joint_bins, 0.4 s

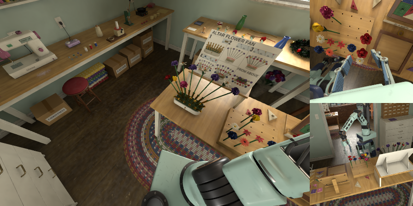R joints 51 39 -16 83 21 62 -88, 332 -475 273, 12 8 -99, 25 -97 -5, 72. Torso joints 442. Base. Camera -12 158 787, 54 18 -82, 32 -95 0

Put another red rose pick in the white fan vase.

128 131 129 130 129 123 127 134 128 128 128 128
